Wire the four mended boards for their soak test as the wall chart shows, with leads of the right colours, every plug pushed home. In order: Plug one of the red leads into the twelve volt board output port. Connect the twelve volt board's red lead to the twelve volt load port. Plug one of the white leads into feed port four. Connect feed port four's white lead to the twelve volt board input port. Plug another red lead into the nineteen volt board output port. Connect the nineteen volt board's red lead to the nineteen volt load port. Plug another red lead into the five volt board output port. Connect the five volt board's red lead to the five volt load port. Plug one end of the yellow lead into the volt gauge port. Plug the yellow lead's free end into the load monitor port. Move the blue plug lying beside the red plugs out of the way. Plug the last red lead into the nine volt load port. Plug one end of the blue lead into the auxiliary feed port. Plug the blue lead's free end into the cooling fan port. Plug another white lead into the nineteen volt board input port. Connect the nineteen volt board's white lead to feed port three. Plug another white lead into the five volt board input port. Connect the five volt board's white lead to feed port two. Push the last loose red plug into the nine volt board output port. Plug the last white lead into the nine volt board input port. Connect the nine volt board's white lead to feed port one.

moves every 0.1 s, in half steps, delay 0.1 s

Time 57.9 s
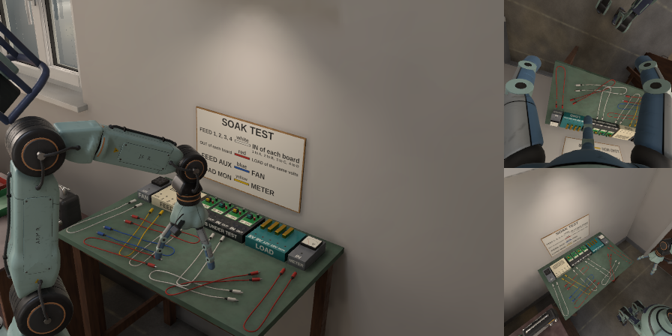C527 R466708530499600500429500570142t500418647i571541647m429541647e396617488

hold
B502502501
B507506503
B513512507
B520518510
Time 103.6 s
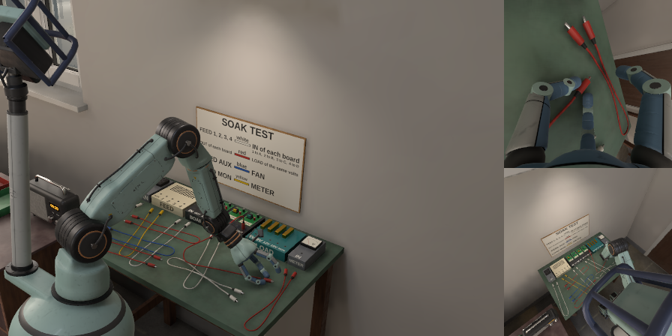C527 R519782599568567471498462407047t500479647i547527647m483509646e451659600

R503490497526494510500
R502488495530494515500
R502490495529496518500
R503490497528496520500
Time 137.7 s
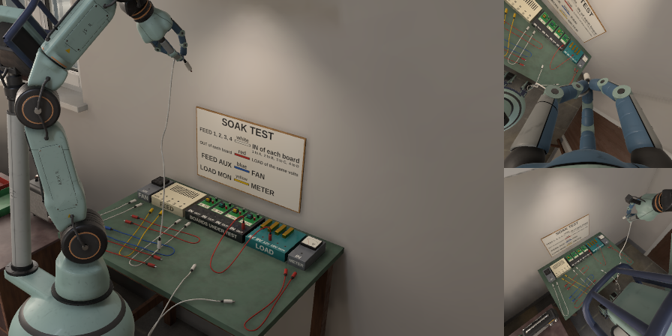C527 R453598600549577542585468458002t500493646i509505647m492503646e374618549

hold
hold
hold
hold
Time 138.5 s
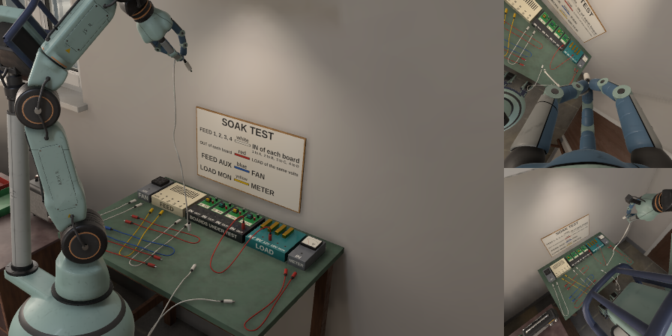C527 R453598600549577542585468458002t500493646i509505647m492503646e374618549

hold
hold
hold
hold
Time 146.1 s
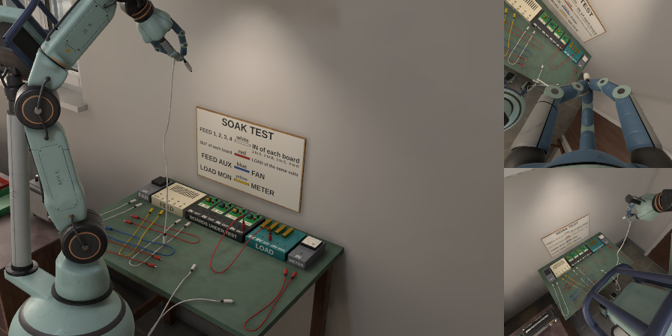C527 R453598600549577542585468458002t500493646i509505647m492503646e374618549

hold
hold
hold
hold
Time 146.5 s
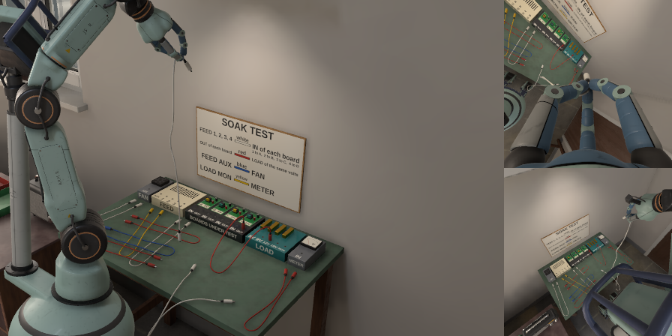C527 R453598600549577542585468458002t500493646i509505647m492503646e374618549

hold
hold
hold
hold
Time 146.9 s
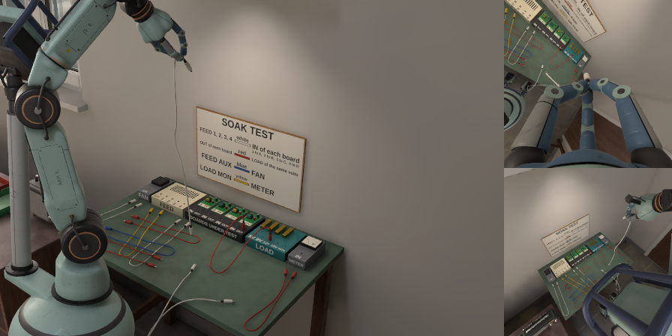C527 R453598600549577542585468458002t500493646i509505647m492503646e374618549

hold
hold
hold
hold
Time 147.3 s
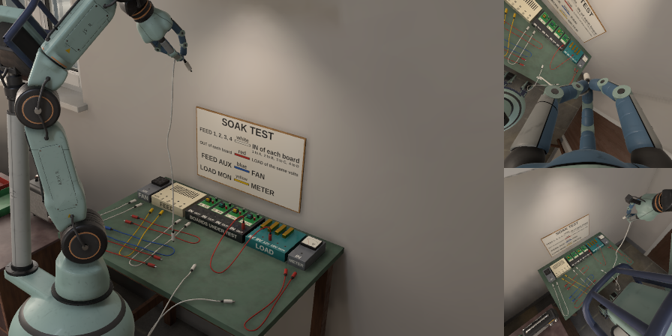C527 R453598600549577542585468458002t500493646i509505647m492503646e374618549

hold
hold
hold
R498500501
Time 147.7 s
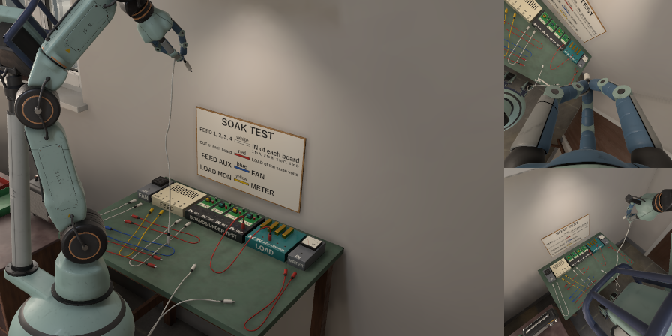C527 R453598600549577542585468458002t500493646i509505647m492503646e374618549

R495500504 B500498500
R492500506 B500495500
R492500506 B500493500
R488500507 B500491500
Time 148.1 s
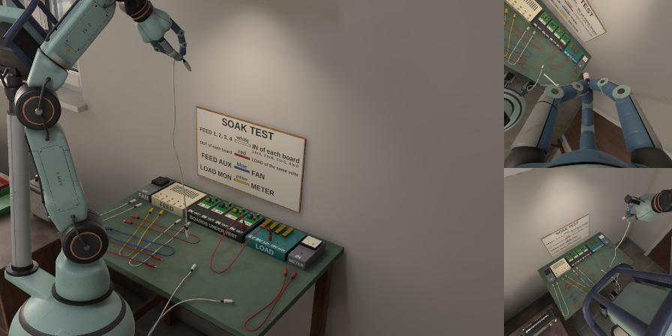C527 R453598600549577541585468458002t500493646i509505647m492503646e375618547

R483498512 B499490500
R483498512 B499489500
R481500512 B500489500
R482500514 B500489500
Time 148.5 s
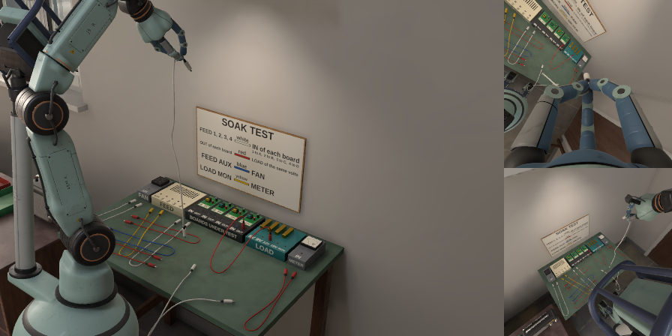C527 R453598600549577541585468458002t500493646i509505647m492503646e381618538

R484500513 B500490500
R485500511 B500491500
R484500509 B500492500
R489500509 B499493500
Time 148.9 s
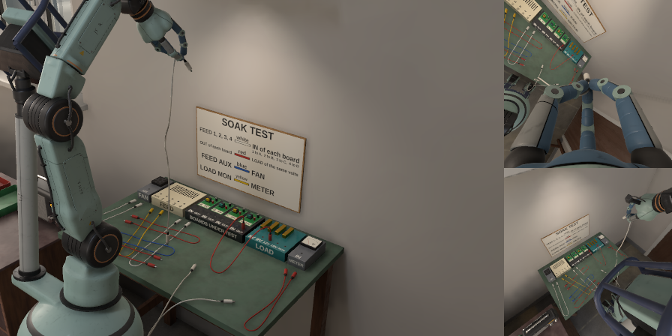C527 R454598600549577541585468458002t500493646i509505647m492503646e391618529

R494500507 B499495500
R494500502
hold
hold
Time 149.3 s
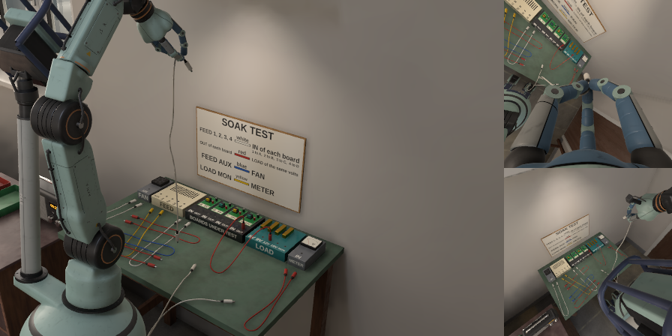C527 R454598599549577541585468458002t500493646i509505647m492503646e396618526

hold
R502500499
hold
hold
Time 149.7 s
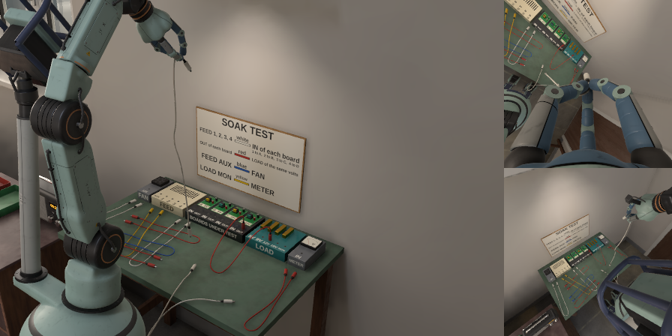C527 R453598599549577541585468459002t500493646i509505647m492503646e396618526

hold
hold
R509510496497500503500
R521518493494502507500
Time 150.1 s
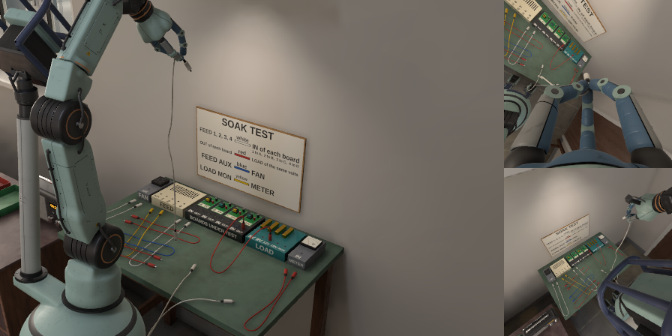C527 R453598600549577541585468459002t500493646i509505647m492503646e396618526

R524520494493504509500
R524522494493502509500
R525522493493502509500
R525522492492502508500
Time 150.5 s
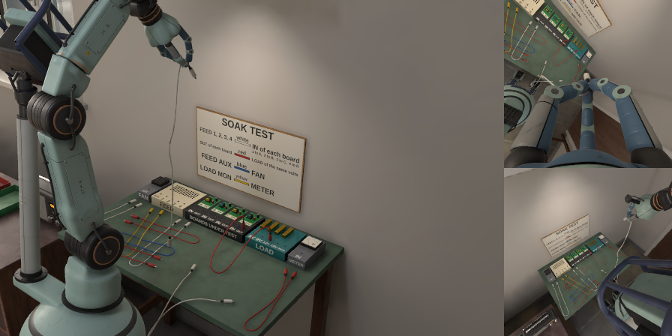C527 R458603598545581537586471459002t500493646i509505647m492503646e391617533

R525520493492502508500
R525522493491504510500
R525522493491504510500
R524522494492502508500
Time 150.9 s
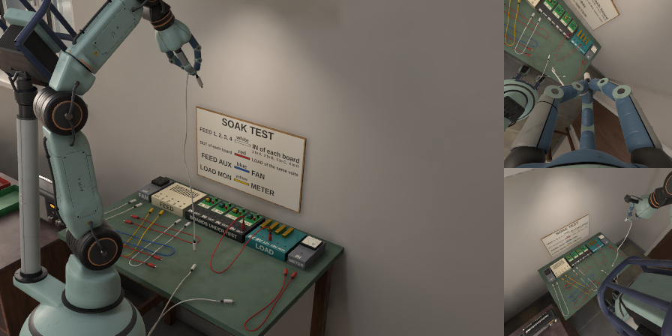C527 R463608596540586531587475458002t500493646i509505647m492503646e392617539

R523522492492502508500
R523522492493502509500
R525520493493502509500
R525522492492504508500
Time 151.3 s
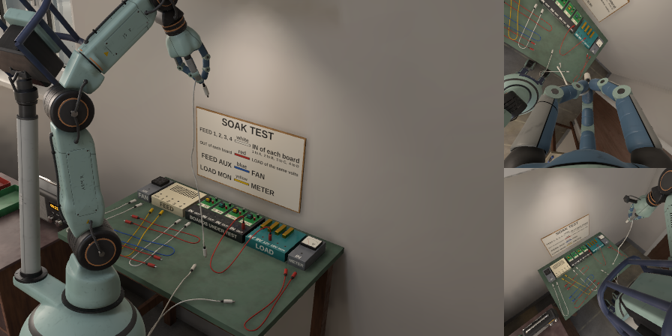C527 R468613595534590526588479458002t500493646i509505647m492504646e395617544

R525522493492504508500
R521520493492502508500
R514512496
R504504498499500503500
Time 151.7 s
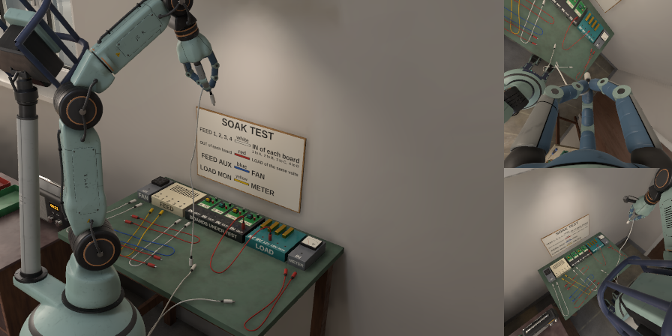C527 R473617593529594521589482458002t500492646i509505647m492503646e400617547

hold
hold
hold
hold
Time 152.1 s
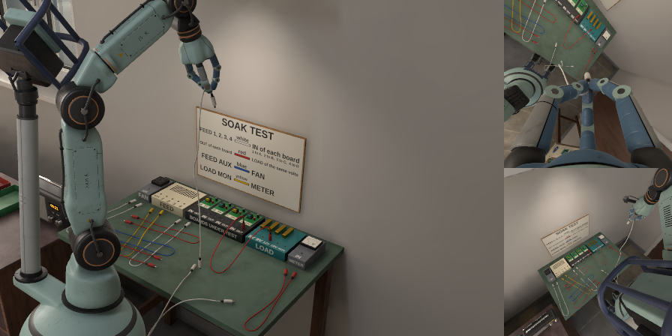C527 R474618593527594520589483458002t500493646i509505647m492504646e401617547

R501530502496502506500
R502562504493504514500
R499582509491504519500
R496596515490502522500
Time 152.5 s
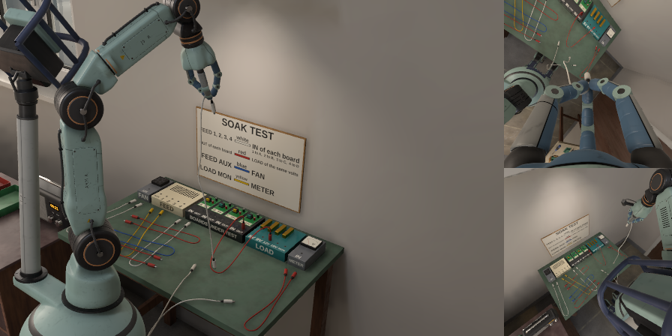C527 R474625593523596517589486457002t500492646i509505647m492504646e400617547

R486598528490496522500
R474590542491488519500
R465580554492484517500
R459570561493480514500
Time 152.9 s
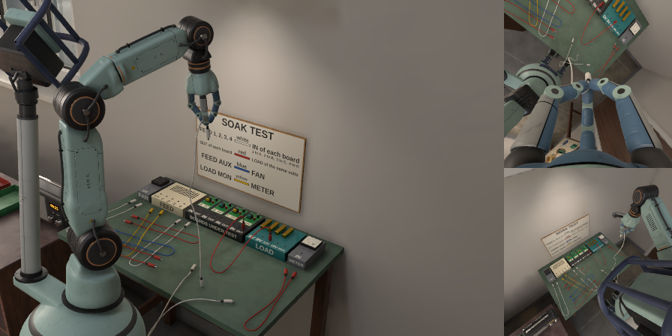C527 R470646599507599510592497460002t500492646i509505647m492504646e401617546

R457566566494480511500
R456568569494480511500
R457570566494480511500
R456574565493482509500
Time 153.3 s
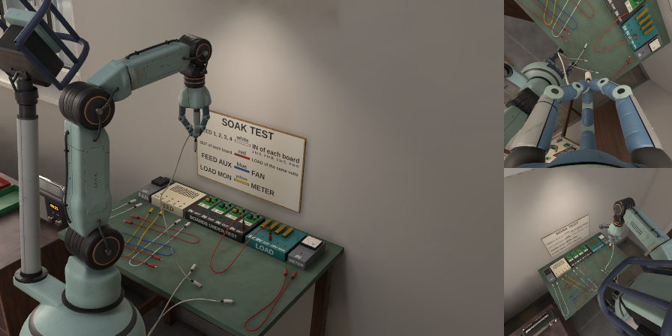C527 R461661613497600504597504474002t500492646i509505647m492503646e406617547

R458574564491484508500
R460576563491486508500
R461578562491486508500
R461576560492488506500
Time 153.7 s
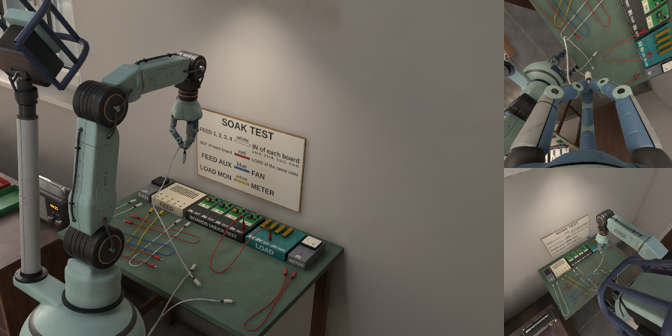C527 R451678627491599495599508486002t500492646i509505647m492503646e412618555

R459574561493488505500
R457576562493488503500
R458576564493490503500
R458574564494490502500
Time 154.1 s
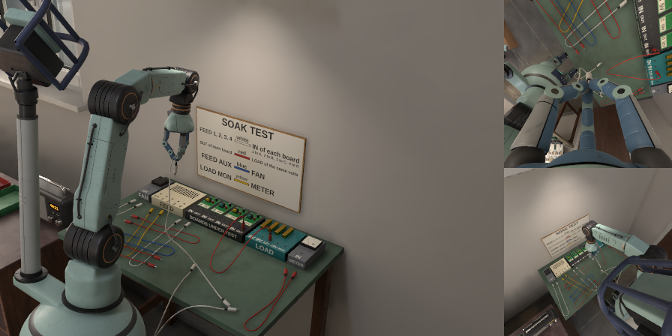C527 R442695640489598487599511495002t500493646i509505647m492504646e416622568

R455572563498490501500
R455570563497490499500
R454568565499492498500
R455572567501492497500
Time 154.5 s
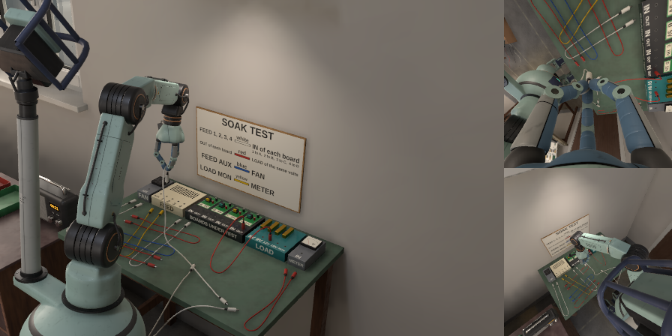C527 R432711654489598482599511502002t500493646i509505647m492504646e418629584

R461568567
R470568572506498498500
R487564577509500496500
R504560585511504495500
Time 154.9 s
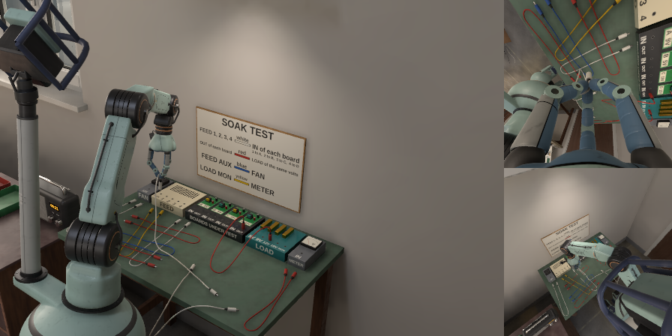C527 R424726669492598482599509506002t500493646i509505647m492504646e416638599

R526550587515510494500
R543540584519512494500
R553540582519514494500
R555546577517514493500
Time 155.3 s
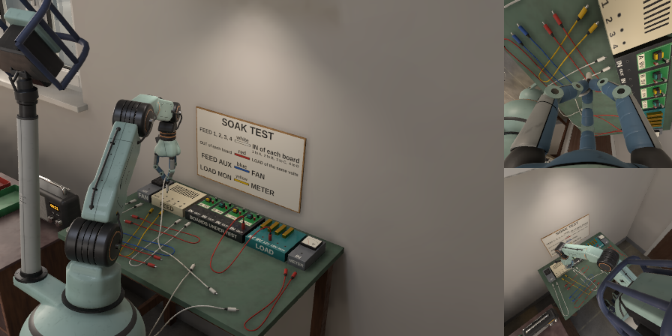C527 R428738688495599491600505502002t500492646i509505647m492504646e418651611

R546562561512512493500
R537576545508510494500
R522576525505508496500
R510562509
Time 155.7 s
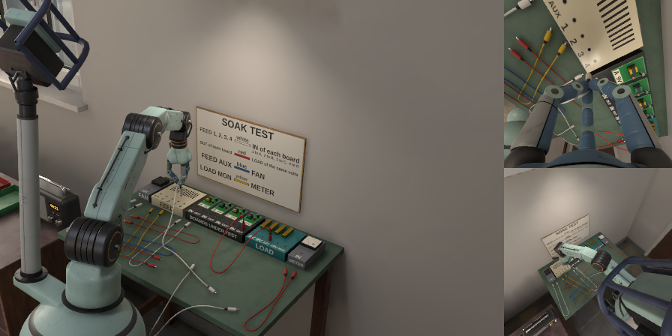C527 R438751701499600499600501493002t500492646i509505647m492504646e422665620

R503536501
R502510499
R502500499500500500500
hold
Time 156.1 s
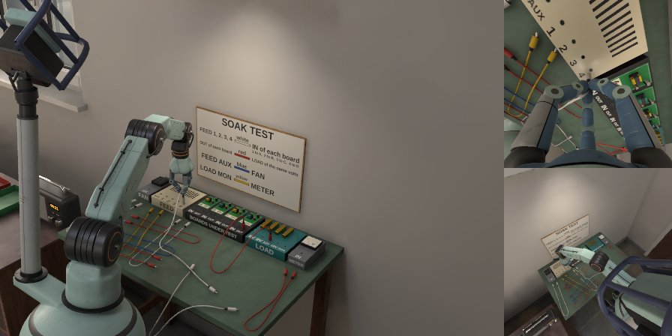C527 R439760703500600500600500491002t500492646i509505647m492504646e422669622

hold
hold
hold
hold
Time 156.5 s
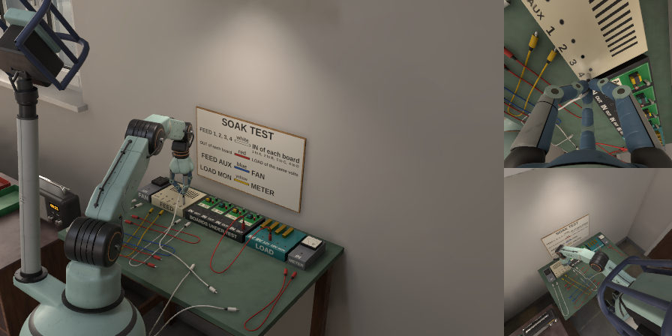C527 R439760702500600500600500491002t500492646i509505647m492504646e422669622

R498502501
R496506500
R496506500
hold
hold
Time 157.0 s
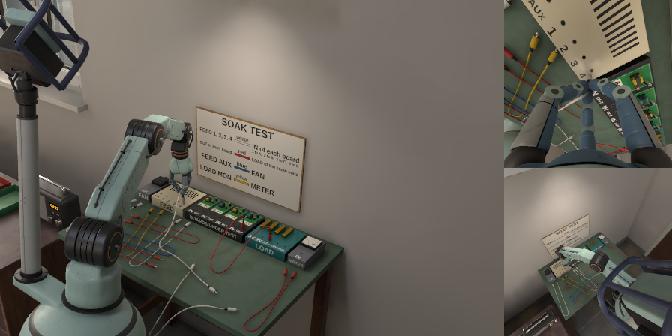C527 R438761703500600500600500491001t500493646i509505647m492503646e422669622

R507506501
R511508504
R508508503
hold
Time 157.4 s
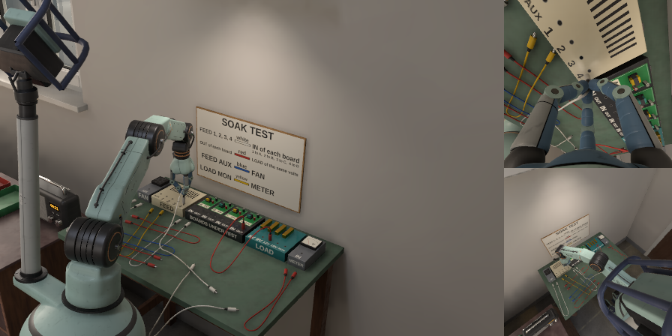C527 R439761703500600500600500491001t500493646i509505647m492503646e422670623

hold
hold
hold
hold
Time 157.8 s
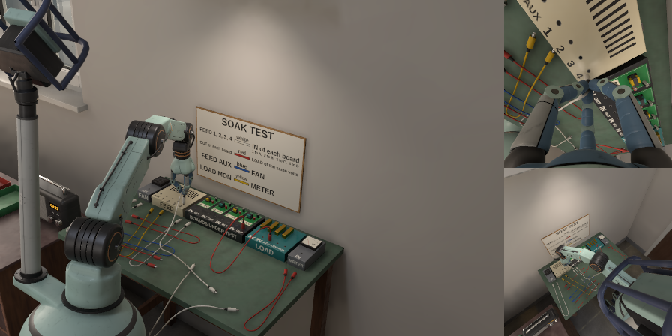C527 R440761703500600500600500491001t500493646i509505647m492503646e423670623

hold
R495508498
R489510496
hold
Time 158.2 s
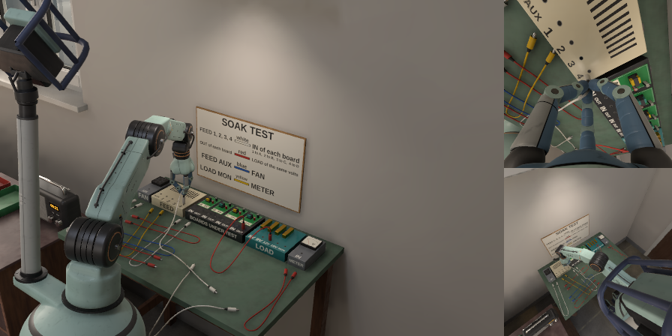C527 R439761703500600500600500491001t500493646i509505647m492503646e422670623

hold
R500508500
hold
hold
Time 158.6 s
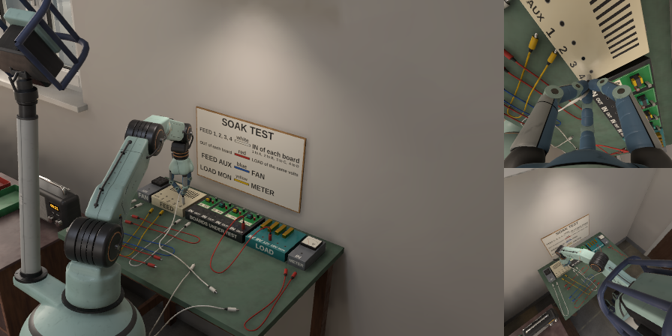C527 R438761703500600500600500491001t500492646i509504647m492503646e422670623

hold
hold
hold
hold
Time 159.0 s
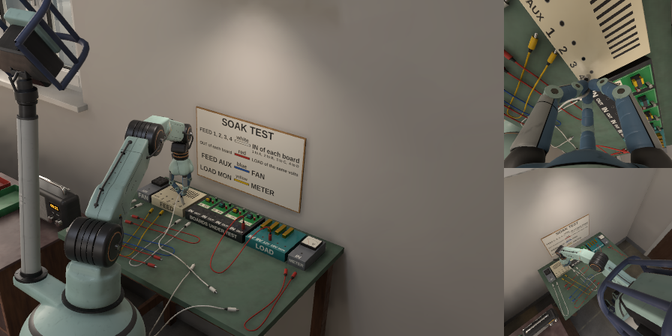C527 R438762703500600500600500491002t500492646i509504647m492504646e422670623

hold
hold
hold
hold
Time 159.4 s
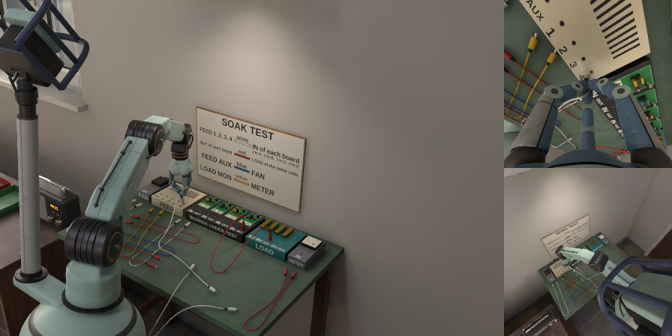C527 R438762703500600500600500491002t500492646i509504647m492504646e422670623

hold
R508498503
R513494505
R511496504
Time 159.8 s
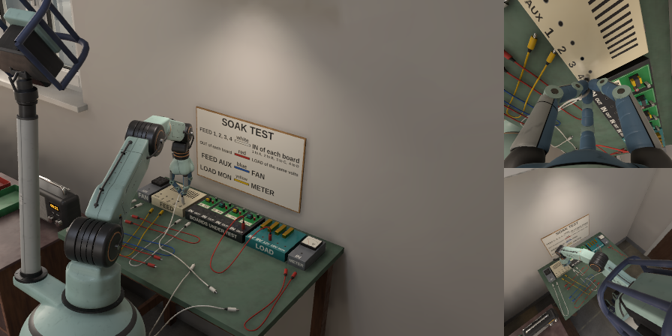C527 R439761703500600500600500491002t500492646i509504647m492504646e422670623

hold
hold
hold
R498500501
R495498504
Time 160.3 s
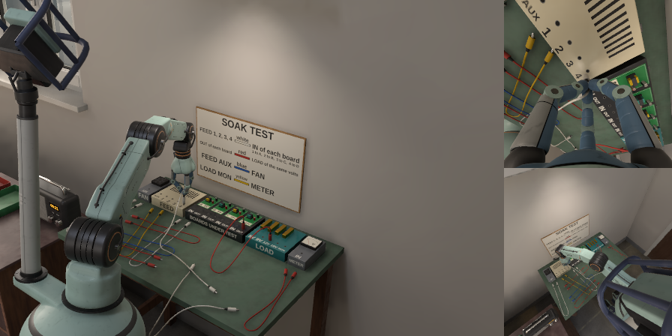C527 R440761704500600500600500491002t500492646i509504647m492504646e423671623

R492496506
hold
R498498501
hold
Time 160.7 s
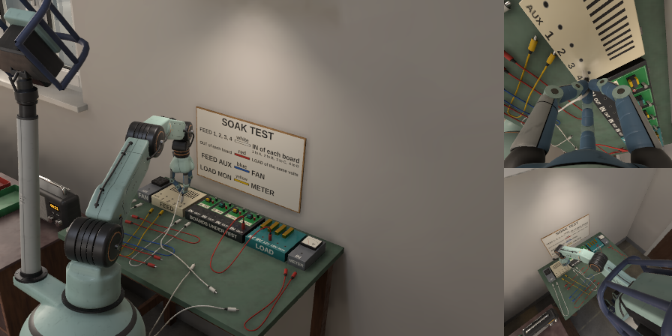C527 R439760704500600500600500491002t500492646i509504647m492504646e422672623

hold
hold
hold
R500492500
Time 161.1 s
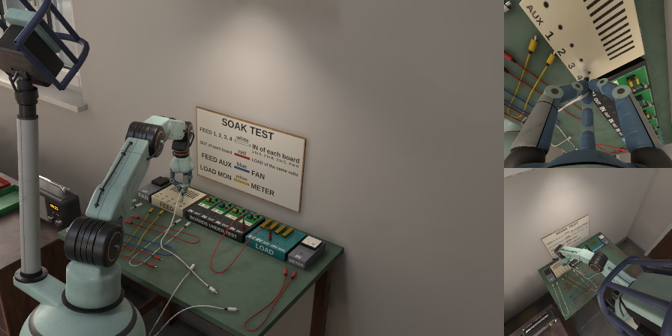C527 R439760704500600500600500491002t500492646i509504647m492504646e422672623

R500486500
R500490500
hold
R500500500
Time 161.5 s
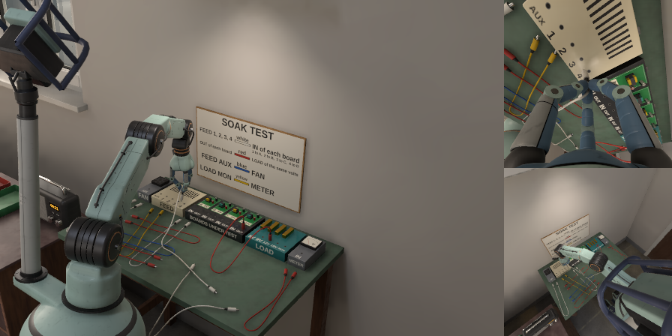C527 R439758704500600500600500491002t500492646i509504647m492504646e422671623

hold
hold
R511502500
R520506500
R515508500
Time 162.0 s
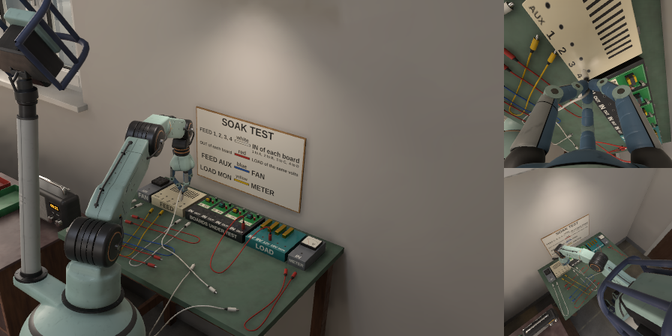C527 R440759704500600500600500491002t500492646i509504647m492504646e423671623

R506506499
hold
hold
hold
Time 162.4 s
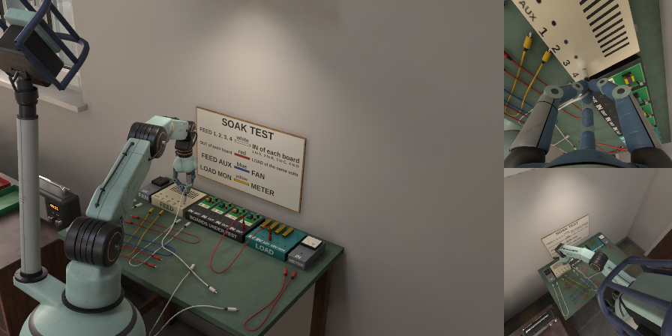C527 R442760704500600500600500491002t500492646i509504647m492504646e424672623

hold
R500502500
R501506497
R500508496
R500508496
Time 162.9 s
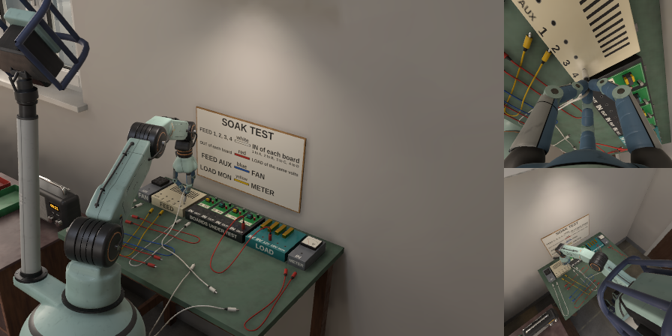C527 R442760704500600500600500491002t500492646i509504647m492504646e424672623

R501508497
hold
R499504498
R497504488
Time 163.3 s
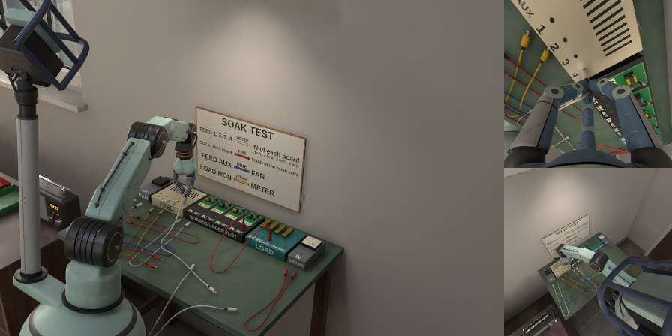C527 R442762703500600500600500491002t500492646i508505647m492504646e424672623

R498504479
R498506486
R499510498
R497514503
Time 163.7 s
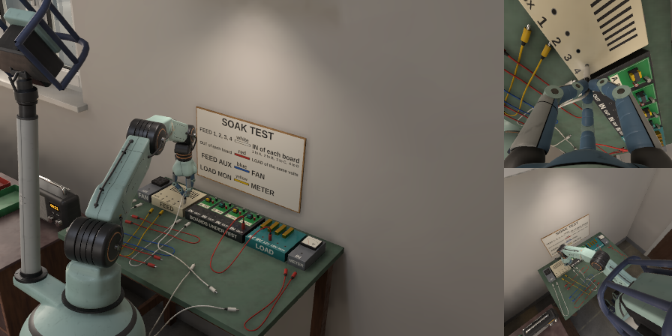C527 R442762700500600500600500491002t500492646i508505647m492504646e424669621

R495514504
R497510503
Rm505498499
R495506509m508497498
